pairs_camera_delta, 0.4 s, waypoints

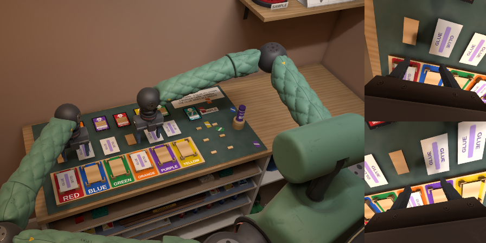R -139 65 1495, -7 72 69, 92 -23 33, 74. L -409 130 1401, -6 72 69, 92 -23 32, 74. Base. Camera 1163, 7 -72 -69

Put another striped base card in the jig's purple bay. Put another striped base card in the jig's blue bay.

R: position x=+17 y=-31 z=+61 rotation rx=+0.0 ry=+0.1 rz=+0.2 | L: position x=+12 y=-35 z=+62 rotation rx=+0.2 ry=-0.1 rz=+0.2 | base forward=+0 left=+0 turn_left=+0.0
